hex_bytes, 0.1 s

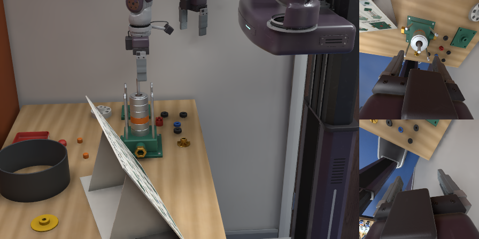R 44 539 1858, -1 100 0, -63 0 77, 94. L -122 589 1553, 0 100 0, -7 0 100, 76. Base. Camera 855, 0 44 90, 100 1 0

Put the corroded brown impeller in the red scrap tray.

80080080080080080001281B7F68AA800800800393800800800
